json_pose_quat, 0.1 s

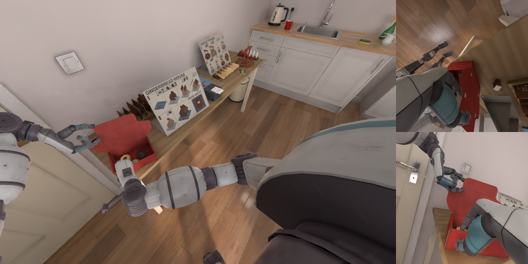R 617 67 841, 57 18 -80, 81 -28 52, 13, tips 21 35 153, 23 82 155, 9 55 93. L 769 91 995, 9 -98 -17, 55 -10 83, 28, tips 21 -25 153, 22 -92 154, 8 -54 92. Base. Camera 136 -46 1507, 53 -38 -76, -58 -81 0
{"right": {"position": [0.617, 0.067, 0.841], "rotation": [0.114, 0.745, 0.588, 0.294], "gripper": 0.013, "thumb": [0.021, 0.035, 0.153], "index": [0.023, 0.082, 0.155], "middle": [0.009, 0.055, 0.093]}, "left": {"position": [0.769, 0.091, 0.995], "rotation": [0.624, 0.724, 0.250, -0.154], "gripper": 0.028, "thumb": [0.021, -0.025, 0.153], "index": [0.022, -0.092, 0.154], "middle": [0.008, -0.054, 0.092]}, "base": [0.000, 0.000, 0.000]}

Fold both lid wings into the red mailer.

{"right": {"position": [0.613, 0.068, 0.833], "rotation": [0.113, 0.745, 0.588, 0.294]}, "left": {"position": [0.766, 0.072, 0.995], "rotation": [0.639, 0.732, 0.211, -0.109], "gripper": 0.025, "thumb": [0.021, -0.027, 0.153], "index": [0.022, -0.089, 0.154], "middle": [0.008, -0.054, 0.093]}}
